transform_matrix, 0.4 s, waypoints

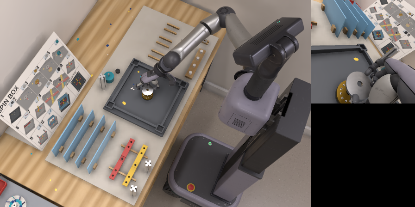R 447 -7 82, -11 20 -97, 87 49 0, 29, tips 13 12 92, 13 68 92, 5 38 52, -8 37 47. Base. Camera 174 701 1608, 13 -40 -91, -90 -43 6
matrix: -0.479 0.871 -0.115 0.447 0.847 0.492 0.202 -0.007 0.232 -0.001 -0.973 0.082; gripper: 0.029; thumb: 0.013 0.012 0.092; index: 0.013 0.068 0.092; middle: 0.005 0.038 0.052; ring: -0.008 0.037 0.047
base: 0.000 0.000 0.000

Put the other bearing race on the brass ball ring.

matrix: -0.455 0.875 -0.167 0.446 0.819 0.485 0.308 -0.008 0.350 0.003 -0.937 0.082; gripper: 0.014; thumb: 0.013 0.022 0.089; index: 0.014 0.057 0.089; middle: 0.005 0.037 0.054; ring: -0.008 0.036 0.047
